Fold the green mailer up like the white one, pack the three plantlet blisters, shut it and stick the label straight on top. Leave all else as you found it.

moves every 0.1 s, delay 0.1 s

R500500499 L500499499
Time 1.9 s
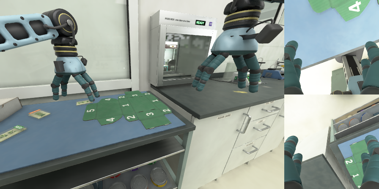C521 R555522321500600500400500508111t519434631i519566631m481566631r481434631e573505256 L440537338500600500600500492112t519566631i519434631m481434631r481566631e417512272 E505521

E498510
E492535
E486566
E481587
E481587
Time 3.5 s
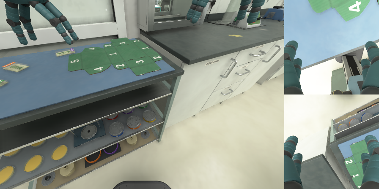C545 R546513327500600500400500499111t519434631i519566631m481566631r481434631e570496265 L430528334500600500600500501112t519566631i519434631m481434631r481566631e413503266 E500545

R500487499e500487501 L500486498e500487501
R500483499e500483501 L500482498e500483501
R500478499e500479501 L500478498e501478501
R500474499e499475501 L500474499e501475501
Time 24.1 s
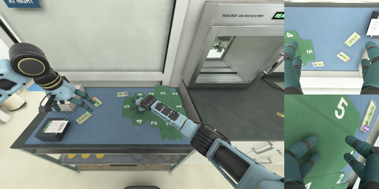C545 R490654373466576554459436565047t519469630i519532631m481532631r481469631e560600286 L430589318500599514400501499112t519566631i519434631m481434631r481566631e379564261 E500545

Rt500494501r500493501 L502499499
Rt500493501r500492501 L506497500501502503500
Rt500492501r500491501 L510496500501504507500t500498500i500502500m500502500r500498500e507497515
Rt500491501r500490501e501498502 L516498500502507512500t500495502i500508503m500508503r500492503e511493522
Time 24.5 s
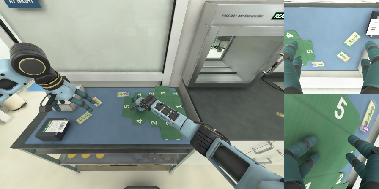C545 R490654373465576554459435564051t519468630i519536631m481536631r481469631e560600287 L430588318499599514400499500112t519566631i519434631m481434631r481566631e380564261 E500545

Rt500490501r500489500 L520501500503510516500t500496500i500504500m500504500r500496500e514491526
Rt500490501r500489500 L524507500503512518500t500496499i500504499m500504499r500496499e517492529
Rt500489501r500488500 L527512500504514518500e520494530
R502504498r500488500 L529518500504515518500t500496499i500503499m500503499r500497499e520493529
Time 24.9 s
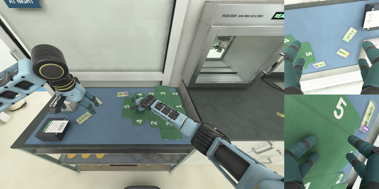C545 R490654373465576554459435564052t518467631i519536631m481536631r481467631e560599287 L436589318484597518402482511104t519560631i519440632m481440632r481560631e383562269 E500545

Rt500488500r500488500 L531521500504516517500t500495500i500505500m500504500r500495500e523488529
Rt500488500r500488500 L533525501504516517500t500494500i500505500m500505500r500495500e523486529
Rt500488500r500488500 L534528501504517516500t500494500i500505500m500505500r500495500e527485530
Rt500488500r500488500 L534531500505518516500t500494500i500505500m500505500r500495500e530486529
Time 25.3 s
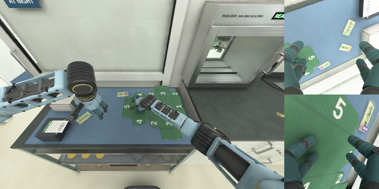C545 R490654373465576555459435564053t518466631i519536631m481536631r481466631e560599287 L445596319470592526411463526094t519554631i519445631m481444631r481555631e390559278 E500545

Rt500487500 L534532500505519515500t500494500i500505500m500505500r500495500e533484528
Rr500487501 L535533500505520514500t500494500i500505500m500505500r500495500e535483527
Rt501487500 L534535500505521513500t500494500i500510500m500510500r500490500e540485526
Rt501486500 L534536501505522512500t500494500i500505500m500505500r500495500e541492524
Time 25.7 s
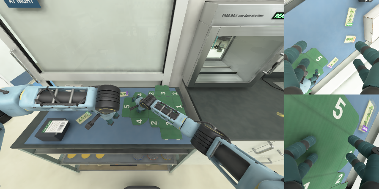C545 R490653373465576555459435564054t518465631i519536631m481536631r481465631e560599287 L456606320461584538425447541080t519547631i519450631m481450631r481550631e401553288 E500545

Rr500486500 L533536502505523512500t500494500i500510500m500510500r500490500
L532537501505523511500t500494500i500505500m500505500r500495500
Rt500487500 L531537501505524510500t500494500i500510500m500510500r500490500
L530536502505524509500t500495500i500505500m500505500r500495500
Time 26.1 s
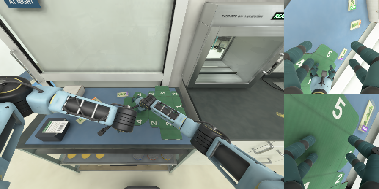C545 R490654373465576555459435564055t519465631i519536631m481536631r481465631e560599287 L466619321461576552445435553064t519539631i519459631m481459631r481541631e413553295 E500545

L529536503505525508500t500495500i500505500m500505500r500495500
Rr500486500 L528536504506525507500t500495500i500505500m500505500r500495500
L527536504506525506500t500495500i500510500m500510500r500490500
Rt500486500 L525535505507526505500t500495500i500505500m500505500r500495500
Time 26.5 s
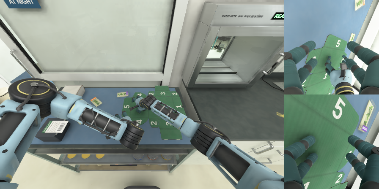C545 R490654373465576555459435564055t519464631i519536631m481536631r481465631e560599287 L475630323469569566468427561051t519533631i519466631m481466631r481534631e424558299 E500545

L524535505507526504500t500490500i500505500m500509500r500495500
L522535507507526503500t500495500i500505500m500505500r500495500
L522535509507524502500t500491500i500511500m500510500r500489500e511518500
Rr500486499 L523540512505520501500t500489500i500512500m500512500r500488500e504533496
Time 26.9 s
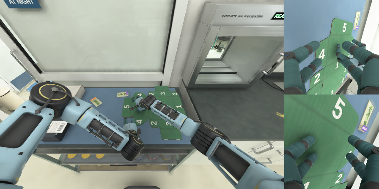C545 R490654373465576555459435564055t519464631i519536631m481536631r481464631e560599287 L482641325486562577489421561036t519525631i519473631m481474631r481527631e430562300 E500545

Rr500485499 L524542514504515500500t500494500i500507499m500506499r500493499e499544492
L518533511502509500500t500493498i500512496m500513496r500488496e496540491
L510519507t500497500i500505500m500504500r500495500
Lt500493497i500511496m500511496r500489496
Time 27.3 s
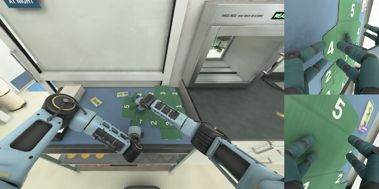C545 R490653373465576555459435564056t519463631i519536631m481536631r481463631e560599287 L490652330498558581500419558014t519515630i519485630m481486630r481515630e432573299 E500545

Rr500487500 Lt500485494i500522490m500522490r500479490
Lt500499500i500503500m500503500r500497500
Lt500496499i500508497m500508497r500492497
Lt500506503i500491504m500492503r500507503
Rt500488499r500488500 Lm500492503r500507503
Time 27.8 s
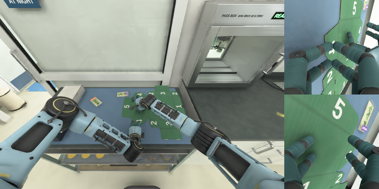C545 R490653373465576555459435564056t519463631i519536631m481536631r481463631e560599287 L490653330499558581500419558000t519509628i519495627m481494628r481507628e431575298 E500545

L500500500
L500501501i500495502
hold
hold
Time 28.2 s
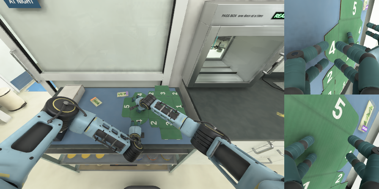C545 R490653373465576555459435564056t519463631i519536631m481536631r481463631e560599287 L490654330499558581500419558011t519514631i519487631m481487631r481513631e431575298 E500545

Rt500489500 L501500500
Rr500489500
hold
R502509497t500490500 L501503502
R502512495 L501508507e496511496
R502514494 L501512510e495515494
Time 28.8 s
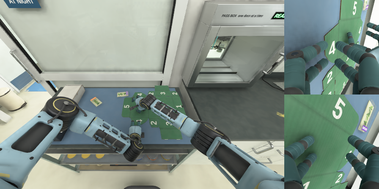C545 R490653373465576555459435564056t519463631i519536631m481536631r481463631e560599287 L490654331499558581500419558012t519514631i519486631m481486631r481514631e431576298 E500545

Rt500489501 L500513511
L499510511
L499506510
Rt500484501r500483501 L499503511
